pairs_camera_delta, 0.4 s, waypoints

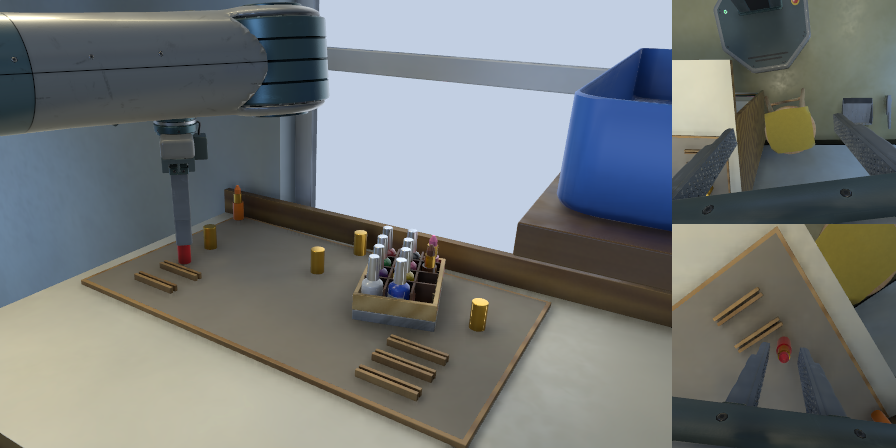R -247 12 926, -3 93 37, -27 -36 89, 38. L -626 -207 733, -3 93 36, -92 -17 34, 128. Base. Camera 419, 3 -93 -36

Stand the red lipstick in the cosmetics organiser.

R: position x=+0 y=+3 z=+1 rotation rx=+0.1 ry=+0.0 rz=+0.0 grip=-38 | L: position x=+0 y=+0 z=+0 rotation rx=+0.1 ry=+0.0 rz=+0.1 | base forward=+0 left=+0 turn_left=+0.0
